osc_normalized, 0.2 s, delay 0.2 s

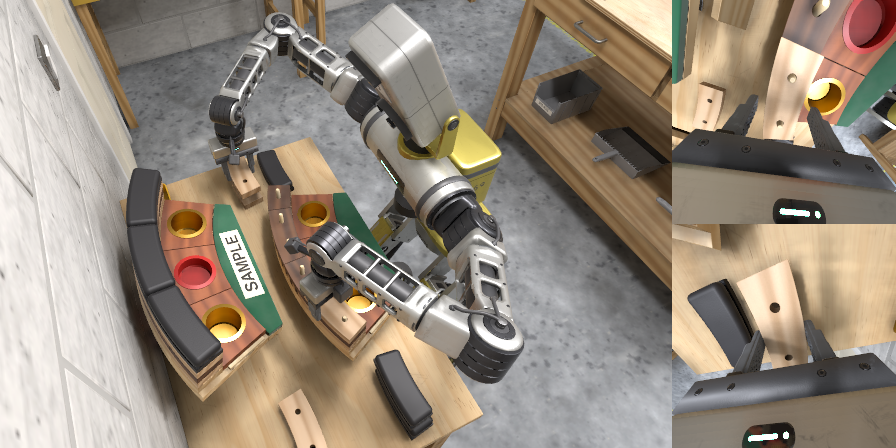R 381 -298 63, 0 0 -100, 100 0 0, 54. L 342 191 150, -1 0 -100, -96 -27 0, 69. Base. Camera 527 607 1052, -25 -53 -81, -90 43 0

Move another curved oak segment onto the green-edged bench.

[0.000, 0.000, -0.049, 0.000, 0.000, 0.000, 0.21, -0.006, 0.002, -0.053, 0.000, 0.000, 0.000, -0.26, 0.000, 0.000, 0.000]
